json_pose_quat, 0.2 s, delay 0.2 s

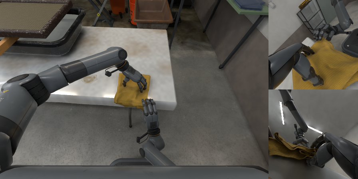R 440 -56 736, 98 22 0, 0 0 100, 34, tips 17 18 124, 26 71 125, 6 68 125, -15 69 121. L 542 3 749, -1 -1 -100, 31 95 -1, 94, tips 17 9 122, 28 -97 125, 6 -107 124, -18 -107 121. Base. Head 0 55. Camera 122 0 1325, 57 0 -82, 0 -100 0
{"right": {"position": [0.440, -0.056, 0.736], "rotation": [0.441, 0.443, 0.553, 0.551], "gripper": 0.034, "thumb": [0.017, 0.018, 0.124], "index": [0.026, 0.071, 0.125], "middle": [0.006, 0.068, 0.125], "ring": [-0.015, 0.069, 0.121]}, "left": {"position": [0.542, 0.003, 0.749], "rotation": [0.006, -0.155, -0.988, 0.005], "gripper": 0.094, "thumb": [0.017, 0.009, 0.122], "index": [0.028, -0.097, 0.125], "middle": [0.006, -0.107, 0.124], "ring": [-0.018, -0.107, 0.121]}, "base": [0.000, 0.000, 0.000], "head": [0.001, 0.960]}

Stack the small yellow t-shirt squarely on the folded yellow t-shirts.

{"right": {"position": [0.441, -0.056, 0.731], "rotation": [0.440, 0.443, 0.553, 0.551], "gripper": 0.018, "thumb": [0.017, 0.027, 0.124], "index": [0.024, 0.060, 0.125], "middle": [0.006, 0.058, 0.125], "ring": [-0.014, 0.063, 0.121]}, "left": {"position": [0.541, 0.004, 0.746], "rotation": [0.007, -0.156, -0.988, 0.003], "thumb": [0.018, 0.007, 0.123], "index": [0.028, -0.097, 0.126], "middle": [0.006, -0.107, 0.125], "ring": [-0.018, -0.106, 0.121]}, "head": [0.003, 0.960]}
